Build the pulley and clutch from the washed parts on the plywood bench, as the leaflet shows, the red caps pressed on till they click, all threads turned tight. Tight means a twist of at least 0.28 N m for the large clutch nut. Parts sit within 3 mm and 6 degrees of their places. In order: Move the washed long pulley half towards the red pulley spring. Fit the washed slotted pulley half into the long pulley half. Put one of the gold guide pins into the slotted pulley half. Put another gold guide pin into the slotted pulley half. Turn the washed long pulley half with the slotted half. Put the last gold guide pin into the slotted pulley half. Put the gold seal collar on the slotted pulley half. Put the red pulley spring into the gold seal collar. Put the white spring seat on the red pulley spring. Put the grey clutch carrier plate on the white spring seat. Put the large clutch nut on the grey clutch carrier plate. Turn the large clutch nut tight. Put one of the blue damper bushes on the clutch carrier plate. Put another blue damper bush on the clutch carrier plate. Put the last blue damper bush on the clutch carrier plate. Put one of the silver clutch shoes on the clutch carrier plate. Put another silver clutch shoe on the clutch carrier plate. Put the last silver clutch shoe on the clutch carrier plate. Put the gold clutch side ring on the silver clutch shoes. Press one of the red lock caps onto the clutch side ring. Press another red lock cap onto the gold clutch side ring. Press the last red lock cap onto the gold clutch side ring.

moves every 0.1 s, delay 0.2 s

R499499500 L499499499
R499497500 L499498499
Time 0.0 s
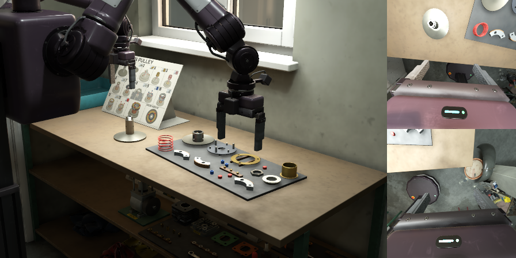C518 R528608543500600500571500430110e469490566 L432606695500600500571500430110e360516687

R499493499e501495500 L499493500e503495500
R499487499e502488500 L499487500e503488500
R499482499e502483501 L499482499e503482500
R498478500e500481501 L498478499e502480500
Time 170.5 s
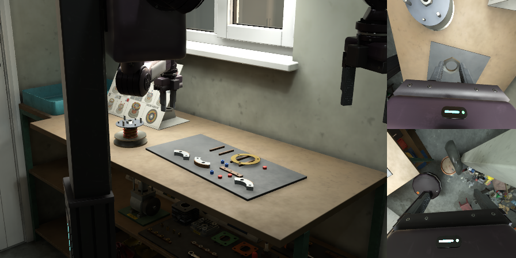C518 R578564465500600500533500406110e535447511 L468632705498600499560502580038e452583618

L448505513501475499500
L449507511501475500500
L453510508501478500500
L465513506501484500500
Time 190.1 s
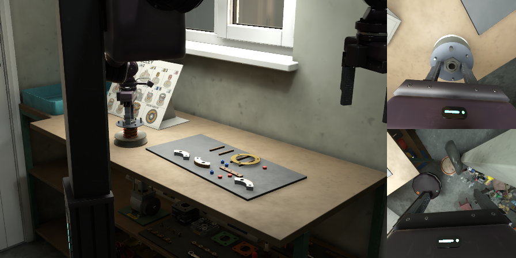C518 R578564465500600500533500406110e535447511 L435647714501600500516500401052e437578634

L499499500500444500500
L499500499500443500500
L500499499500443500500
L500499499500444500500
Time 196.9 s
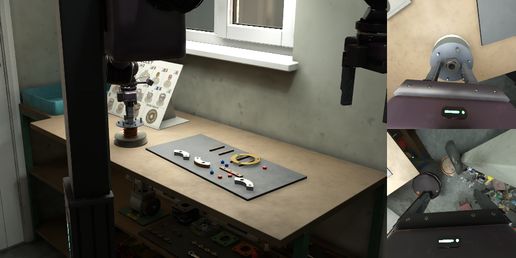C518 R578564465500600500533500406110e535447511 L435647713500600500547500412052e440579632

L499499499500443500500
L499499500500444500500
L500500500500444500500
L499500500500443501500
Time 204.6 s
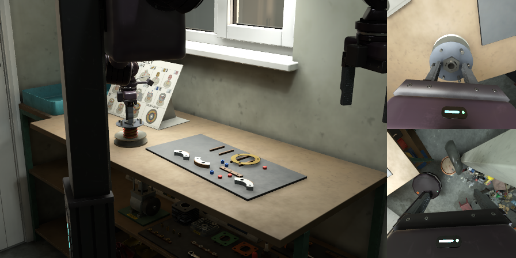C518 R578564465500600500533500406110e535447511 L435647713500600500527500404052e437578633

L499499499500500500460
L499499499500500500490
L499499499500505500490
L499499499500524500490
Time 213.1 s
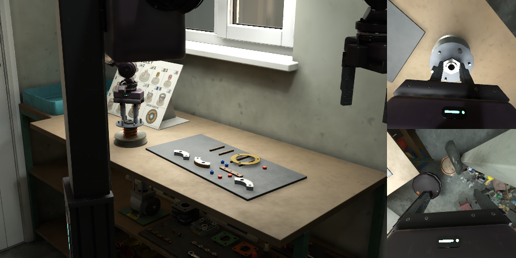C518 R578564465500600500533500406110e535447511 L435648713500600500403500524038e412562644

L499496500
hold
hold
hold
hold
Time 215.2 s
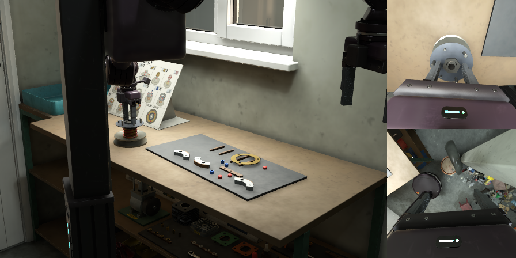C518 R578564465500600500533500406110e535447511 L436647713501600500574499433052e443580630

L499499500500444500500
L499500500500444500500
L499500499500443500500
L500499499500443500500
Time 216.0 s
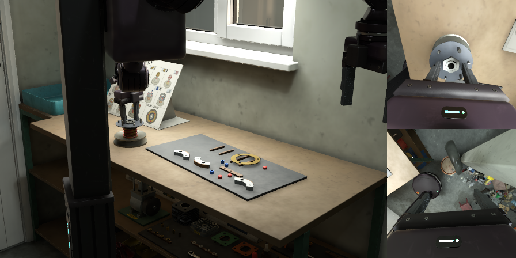C518 R578564465500600500533500406110e535447511 L436647713500600500554500584052e451582625

L499499500500447500500
L499499500500468501500
L499499499500489501500
hold
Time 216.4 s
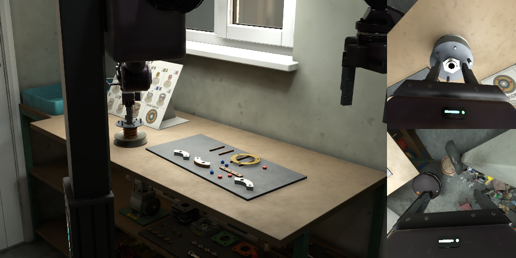C518 R578564465500600500533500406110e535447511 L435647713501600500476500597052e453582626

hold
L499500500500501500460
L499500500500501500460
L499499500501500500460
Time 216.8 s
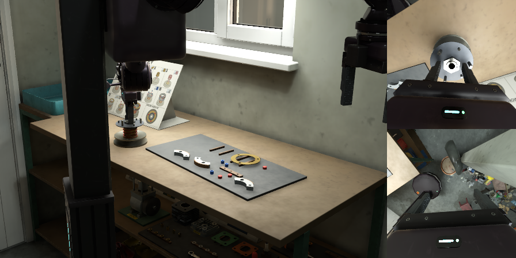C518 R578564465500600500533500406110e535447511 L435646713500600500473500596052e453582626

hold
L500500499500500500460
L500500499500501500490
L500500499500505499490
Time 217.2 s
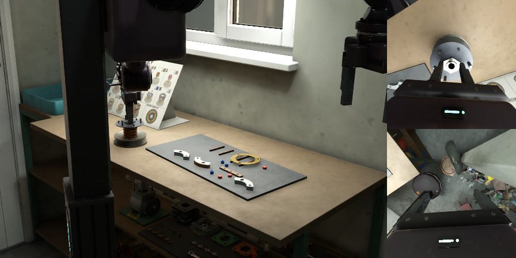C518 R578564465500600500533500406110e535447511 L435646713500600500472500596038e453582626

L500500499500525499490
L499500500500547500500
L499500500500558500500
L499499499501560500500
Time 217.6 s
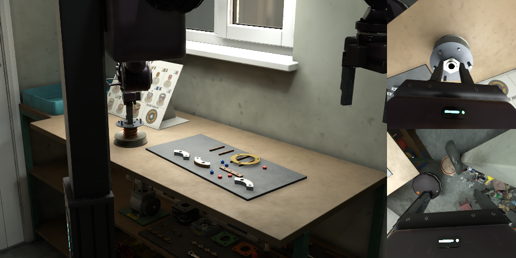C518 R578564465500600500533500406110e535447511 L436647713501600500497500600038e453582626

L499499499500560500500
L499499500501560500500
L499499499500559500500
L499499499500559500500e488497507
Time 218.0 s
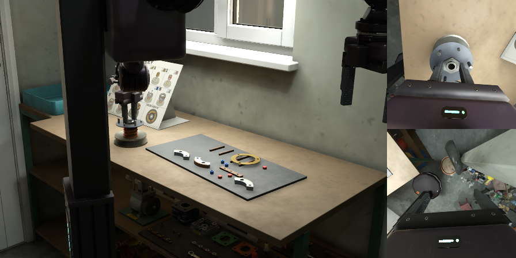C518 R578564465500600500533500406110e535447511 L436647713500600500575500566038e450582625

L499499500500559500500
L499499500500559500500
L498498499500559500500
L499498500500559500500
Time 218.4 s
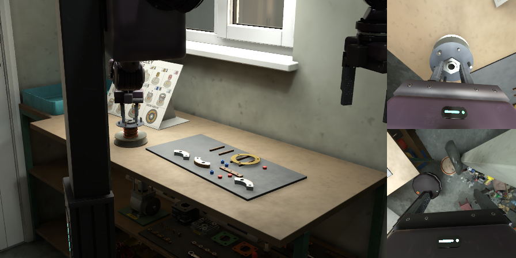C518 R578564465500600500533500406110e535447511 L436647713500600500599500484038e445580628

L499498500501559500500
L499498500501559500500
L499498499500559500500
L499498499500559500500
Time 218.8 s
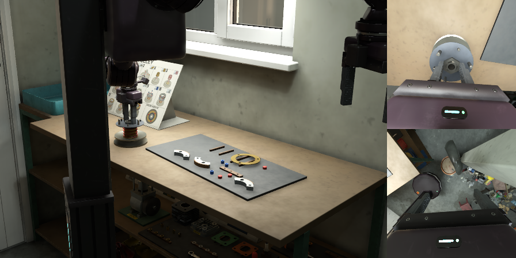C518 R578564465500600500533500406110e535447511 L435647713500600500550500414038e437578633

L499498499500558500500
L499498499500558500500
L500498500500559500500e476485511
L500498499500558501500
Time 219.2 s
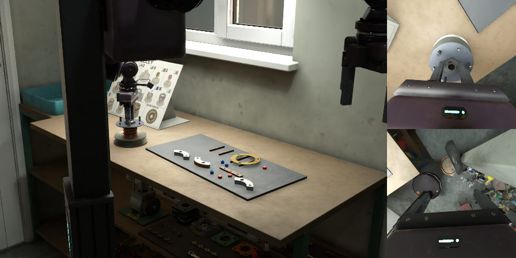C518 R578564465500600500533500406110e535447511 L435647713500600500466500406038e425572638

L500499500500557500500
L499500499500554500500e484485510
L500501500500547500500
L500501500501539500500
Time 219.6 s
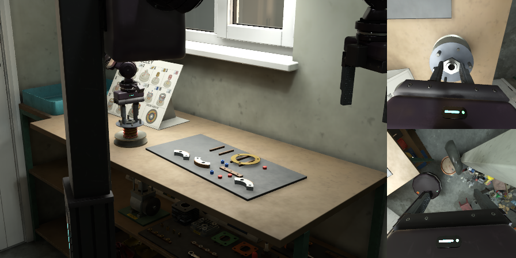C518 R578564465500600500533500406110e535447511 L435648713500600500407500464038e416565642

L499501499500530500500
L499502499500521500500
L500502500500515500500
L500502500500510500500
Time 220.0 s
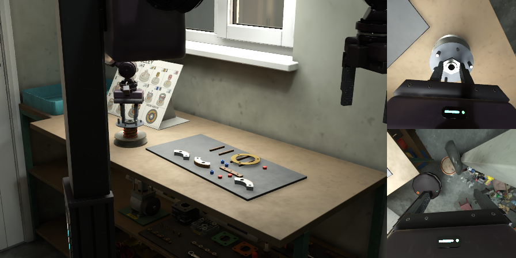C518 R578564465500600500533500406110e535447511 L435648713500600500401500513038e412561644

L499501500500505500500
hold
hold
L499499500e502503498
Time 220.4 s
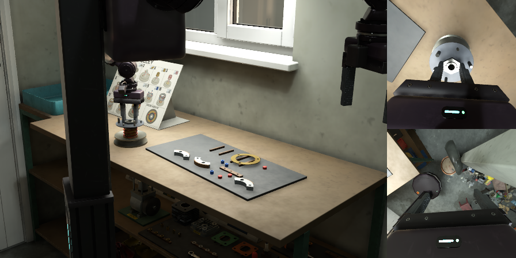C518 R578564465500600500533500406110e535447511 L435648713500600500403500524038e412560645

L499497500500501500514
L500496500
hold
hold
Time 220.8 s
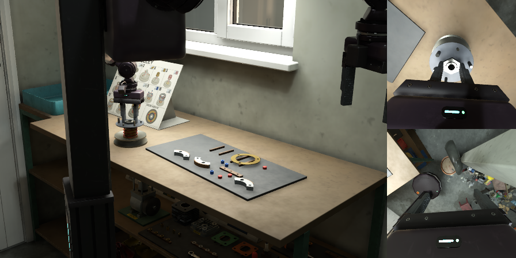C518 R578564465500600500533500406110e535447511 L435648713500600500403500525038e412561644

hold
hold
L499500499500496500500
L499500499500476500500
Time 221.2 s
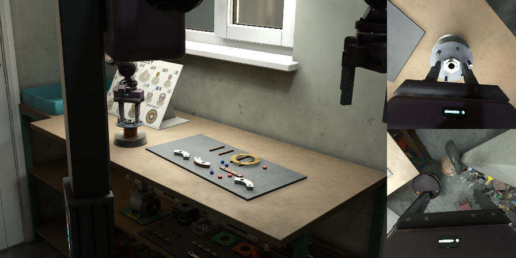C518 R578564465500600500533500406110e535447511 L435647714500600500403500525052e412561645

L499499499500454500500
L499499498501444500500e517518489
L499500498501443500500
L500500498500443500500
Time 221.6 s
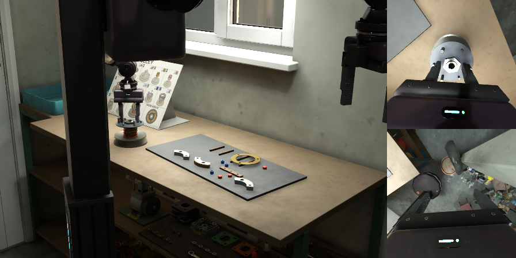C518 R578564465500600500533500406110e535447511 L435647714500600500402500479052e416566642

L500499499500443500500e523516493
L500499499500443500500
L499499499500443500500e527515491
L499499499500443500500
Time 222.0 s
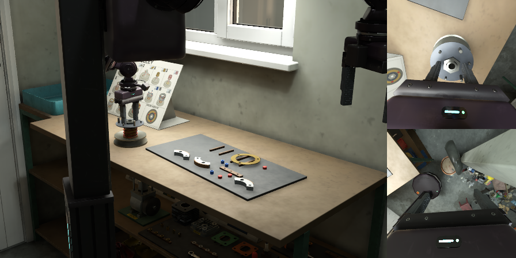C518 R578564465500600500533500406110e535447511 L435647713500600500454500411052e426573638

L500500499500443500500
L499500499500443500500
L499499499500443500500
L499499499500443500500
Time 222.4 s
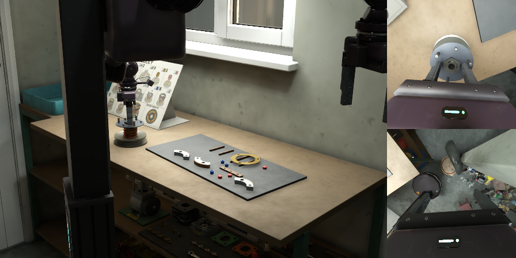C518 R578564465500600500533500406110e535447511 L435647713500600500539500408052e437578633

L500499500500444500500
L499499500500444501500
L499499499500444501500
L500499499500444500500
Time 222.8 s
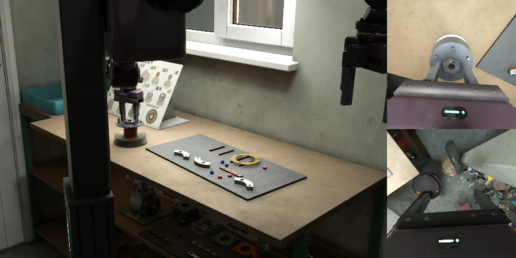C518 R578564465500600500533500406110e535447511 L435647713501600500596499470052e445581629

L499499500500443500500
L499500500500443500500
L499500499500444500500
L499499499500444501500
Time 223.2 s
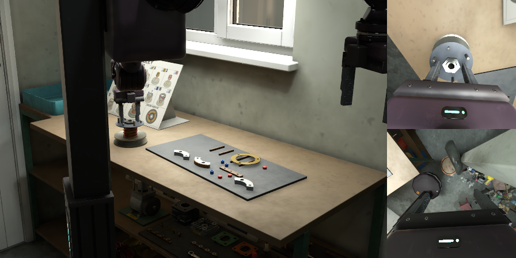C518 R578564465500600500533500406110e535447511 L435646713500600500584500554052e450582626

L499499499500443501500
L500499500500443500500
L499500500500447500500
L499500500500468500500
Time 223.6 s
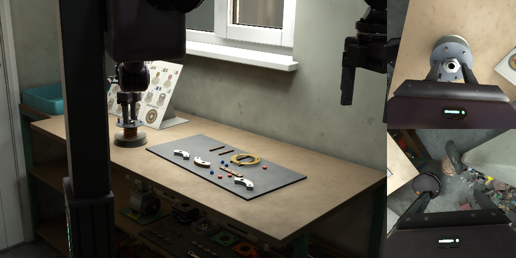C518 R578564465500600500533500406110e535447511 L435647713500600500513500599052e452582625

L499499499501489500500
L499499499
hold
L499500499500501501460
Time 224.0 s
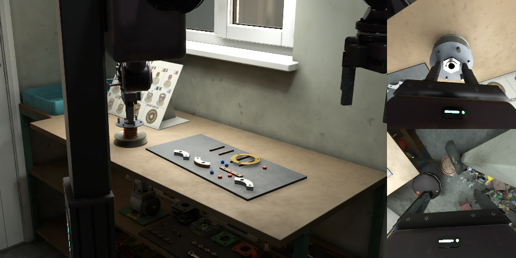C518 R578564465500600500533500406110e535447511 L436646713501600500472500596052e454582626

L499499500500501501460
L499499500500500500460
hold
hold
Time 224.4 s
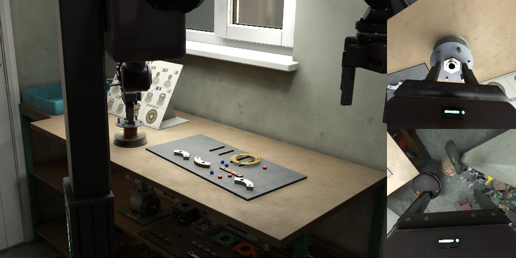C518 R578564465500600500533500406110e535447511 L435646713500600501473499596052e453582626

L499500499500500500460
L499500499500501500490
L499500499500501500490
L499500499500505500490
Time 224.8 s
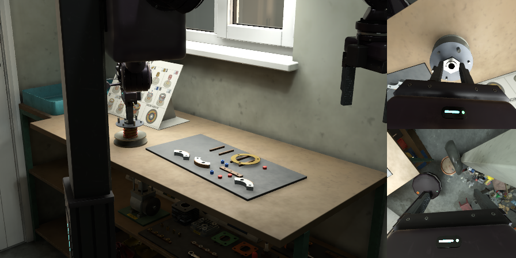C518 R578564465500600500533500406110e535447511 L435646713500600500473500596038e453582626

L499500499500525500500
L499500500500547500500
L499500500500558500500
L499499499500561500500
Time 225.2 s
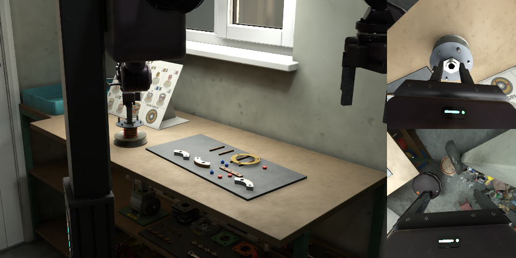C518 R578564465500600500533500406110e535447511 L435647713500600500506500600038e452582625

L500499499500560500500
L500499500500560500500
L500499500500559500500
L499499499500559500500e488497508
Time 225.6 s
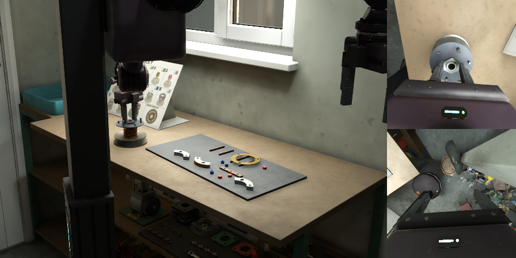C518 R578564465500600500533500406110e535447511 L435647713500600500582500558038e450582625

L499499499500560500500
L499499500500560500500
L499498499500559501500
L499498500500559500500
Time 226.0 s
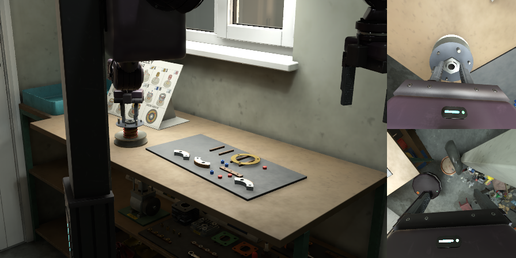C518 R578564465500600500533500406110e535447511 L436647713500600500597500474038e445581629

L498498500500559500500
L499498500500559500500
L499498500501559500500
L499498499501559500500
